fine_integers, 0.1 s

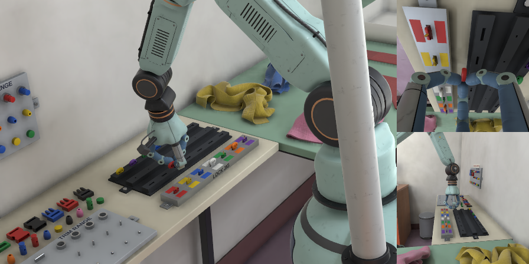R 411 -204 48, -5 -21 -98, 72 -69 11, 4, tips 0 -11 133, 10 7 133, -6 4 132. Base. Camera -176 1067 855, 34 -82 -46, -94 -34 -7
41113,-20400,4822,27274,11457,-1876,438,0,-1097,13297,1009,737,13302,-614,358,13193,0,0,0

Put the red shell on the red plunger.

39148,-16366,4621,27339,11476,-1917,135,0,-935,13241,801,501,13156,-628,352,13187,-5,-2,0
